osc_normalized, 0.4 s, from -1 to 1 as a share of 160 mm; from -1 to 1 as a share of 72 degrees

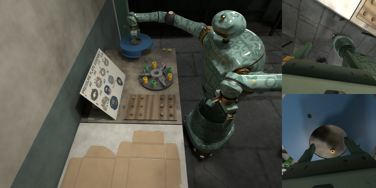R 588 -526 108, -1 0 -100, -21 -98 0, 94. L 287 376 221, 0 0 -100, 0 -100 0, 110. Base. Camera 661 785 925, -3 -66 -75, -99 14 -8

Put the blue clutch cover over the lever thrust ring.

[-0.100, 0.350, 0.189, -0.003, 0.002, -0.028, -1.00, 0.000, 0.000, 0.000, 0.000, 0.000, 0.000, -1.00, 0.000, 0.000, 0.000]
